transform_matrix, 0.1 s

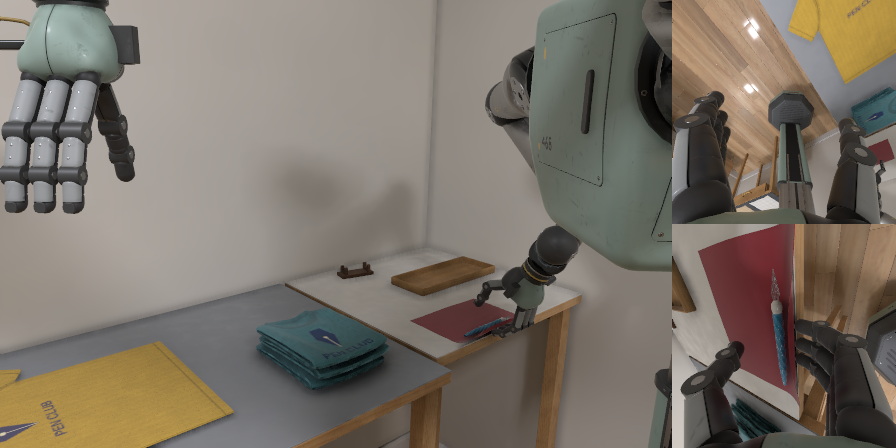R 51 -522 25, 34 -39 -86, -56 65 -51, 60, tips 0 -57 145, 23 21 146, 0 21 146, -23 21 147. L 603 125 440, 0 0 -100, 0 -100 0, 126, tips 0 76 145, 23 -74 147, 0 -74 147, -23 -74 147. Base. Camera 354 606 521, 5 -97 -24, -100 -5 0
right matrix: -0.754 -0.564 0.337 0.051 -0.657 0.647 -0.388 -0.522 0.001 -0.514 -0.858 0.025; gripper: 0.060; thumb: 0.000 -0.057 0.145; index: 0.023 0.021 0.146; middle: 0.000 0.021 0.146; ring: -0.023 0.021 0.147
left matrix: 1.000 0.000 -0.001 0.603 0.000 -1.000 0.002 0.125 -0.001 -0.002 -1.000 0.440; gripper: 0.126; thumb: 0.000 0.076 0.145; index: 0.023 -0.074 0.147; middle: 0.000 -0.074 0.147; ring: -0.023 -0.074 0.147
base: 0.000 0.000 0.000

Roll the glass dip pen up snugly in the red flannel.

right matrix: -0.753 -0.569 0.331 0.057 -0.658 0.651 -0.378 -0.528 -0.001 -0.502 -0.865 0.032; gripper: 0.061
left matrix: 1.000 0.000 -0.002 0.604 0.000 -1.000 0.001 0.125 -0.002 -0.001 -1.000 0.439
